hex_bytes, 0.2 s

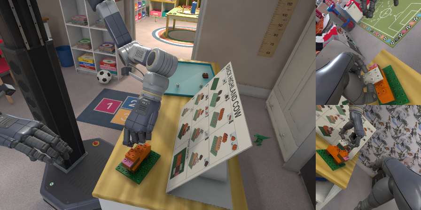R -250 385 282, 42 90 -14, 89 -44 -14, 96, tips 15 -12 123, 21 106 124, 4 106 125, -13 107 122, -28 104 102. L -38 414 367, 2 100 1, 45 -2 89, 16, tips 17 -25 107, 17 -67 108, 6 -45 63, -10 -43 56, -22 -42 51. Base. Camera 1311, 3 61 80, 100 -6 0

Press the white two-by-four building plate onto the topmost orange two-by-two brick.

8008008008008008000008008008008008008008008008008008008008008008007FD6E989780280F890FDA800800800800800800800800800800800800800800800800800800
